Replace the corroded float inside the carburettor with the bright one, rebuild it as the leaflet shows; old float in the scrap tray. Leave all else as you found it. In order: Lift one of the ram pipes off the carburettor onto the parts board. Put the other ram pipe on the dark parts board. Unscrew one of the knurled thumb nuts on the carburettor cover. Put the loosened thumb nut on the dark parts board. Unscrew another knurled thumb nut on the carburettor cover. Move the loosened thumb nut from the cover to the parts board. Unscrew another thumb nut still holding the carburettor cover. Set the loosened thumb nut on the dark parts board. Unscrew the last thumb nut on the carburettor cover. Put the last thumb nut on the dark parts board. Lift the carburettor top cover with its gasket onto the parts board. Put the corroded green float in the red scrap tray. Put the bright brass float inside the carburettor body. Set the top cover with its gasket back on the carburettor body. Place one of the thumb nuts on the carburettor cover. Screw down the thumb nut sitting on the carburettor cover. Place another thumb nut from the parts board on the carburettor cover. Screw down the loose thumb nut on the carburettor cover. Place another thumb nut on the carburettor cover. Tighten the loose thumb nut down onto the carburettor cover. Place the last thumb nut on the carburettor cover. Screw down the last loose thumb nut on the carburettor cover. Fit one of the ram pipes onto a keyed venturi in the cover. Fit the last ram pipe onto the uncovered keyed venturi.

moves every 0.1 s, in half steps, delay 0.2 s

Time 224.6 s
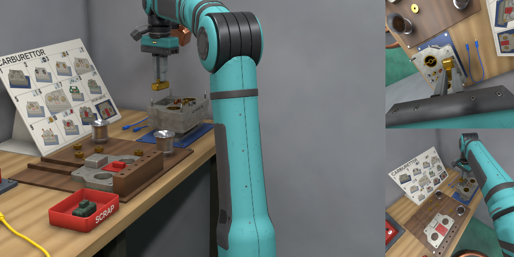C518 R476598673500600499417500555011

R503540504
hold
hold
hold
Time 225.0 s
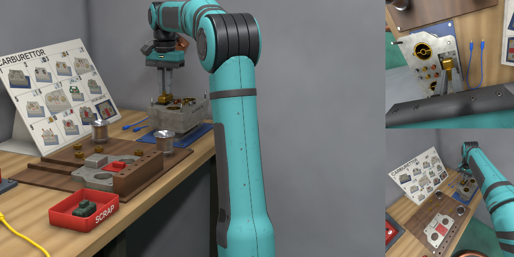C518 R479609677500600500408500540011

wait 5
R497498496
R497500496
R498504495
R500506496
R502508496
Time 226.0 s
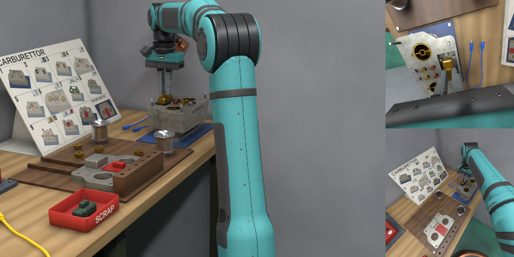C518 R478609677500600500408500540011

R501506498
hold
hold
R499498497
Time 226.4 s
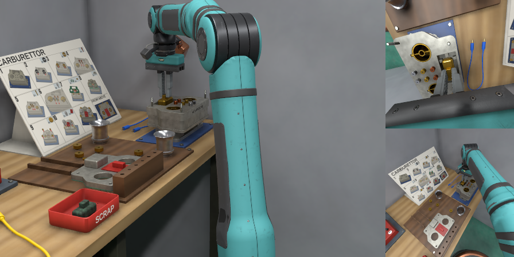C518 R478611677500600500408500540011

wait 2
R499506497
R499514497
R499518497
R499514497
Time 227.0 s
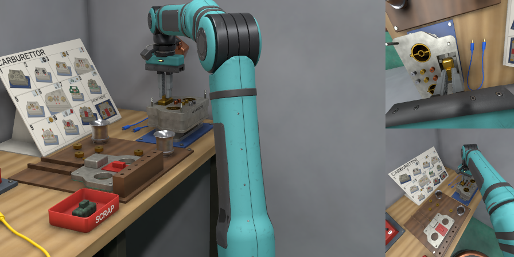C518 R478612677500600500408500540011

hold
hold
hold
R501498498500500500519
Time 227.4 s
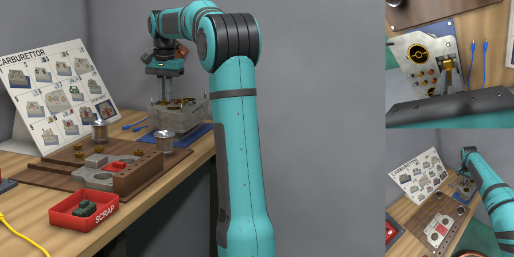C518 R478614677500600500408500540011

hold
hold
hold
hold
hold
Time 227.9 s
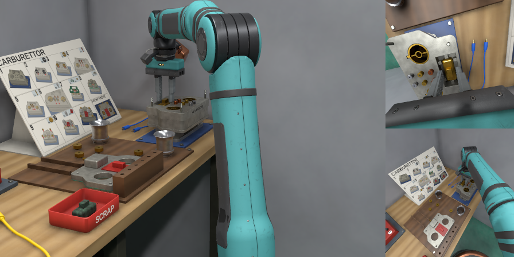C518 R478614677500600500408500540030

R498470495
R495442488
R482414460
R466408425501500498540
R448426388501500498540
R437452364500500500533
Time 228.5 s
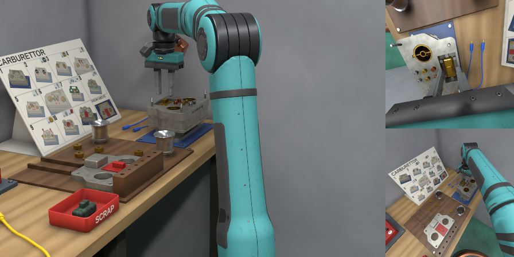C518 R478607675500600500409500540030

R434478354
R431492350499494502500
R432496348500470500500
R430498347500442500500
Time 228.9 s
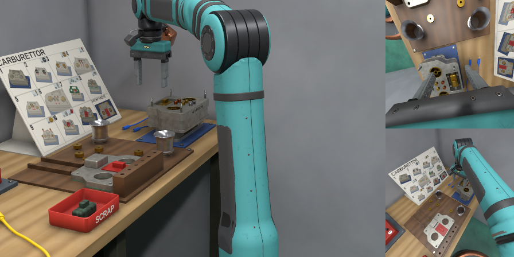C518 R468598655500600500409500540072

R430498347500416500500
R429500349497402501500
R431502350497396501500
R433510351497394501500
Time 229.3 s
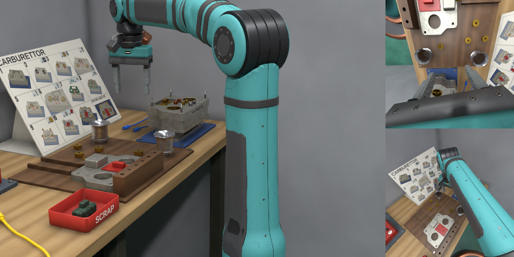C518 R457597630501600501401501515072

R436532357499394502500
R441560371499396502500
R454594399499400502500
R467616430497406501500
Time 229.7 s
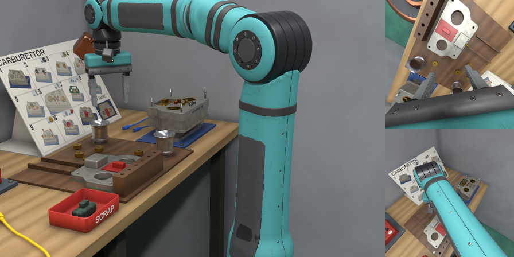C518 R445599605501600501410501456072

R484612461497422501500
R494590481497444501500
R499554493499468502500
hold
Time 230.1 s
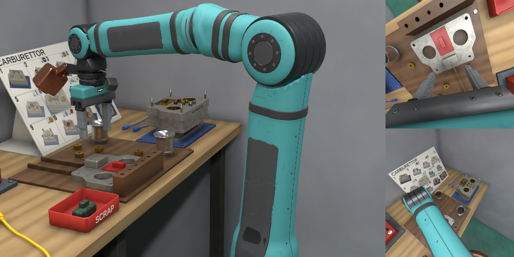C518 R439616591501600501447501415072

hold
hold
hold
hold
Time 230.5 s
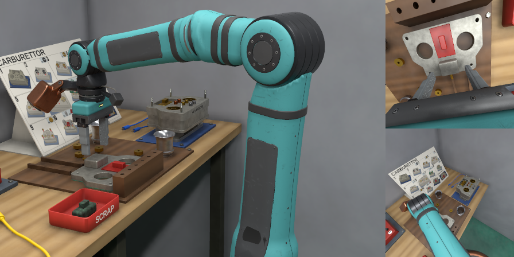C518 R438623590500600500460500408072

hold
R502498501
hold
hold
R503498499
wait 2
R503510499
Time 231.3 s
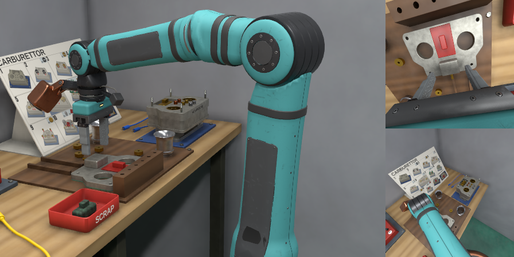C518 R438623590500600500460500408072

R503522499
R503534499
R501536498
R501536498
R501532498
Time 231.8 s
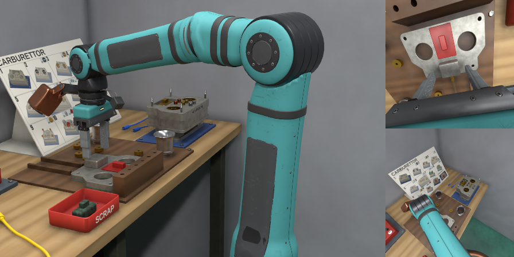C518 R439626590500600500460500408072

R503524499
R503514499
hold
hold
